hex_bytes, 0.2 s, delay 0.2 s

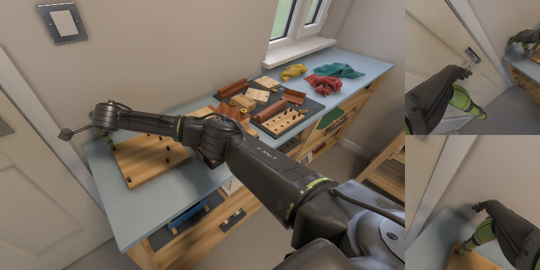R -350 447 485, -18 96 23, -60 -29 74, 96, tips 15 -13 123, 24 106 124, 7 106 125, -10 40 66, -21 39 59. L -497 195 179, 0 100 0, 45 0 -89, 96, tips 15 12 123, 21 -106 124, 4 -106 125, -13 -107 122, -28 -104 102. Base. Camera 513, 0 69 73, 100 0 0

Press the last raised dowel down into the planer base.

7FD7FC83180080080000080380F80B800800800800800800800800800800800800800800800800800800000800800800800800800800800800800800800800800800800800800
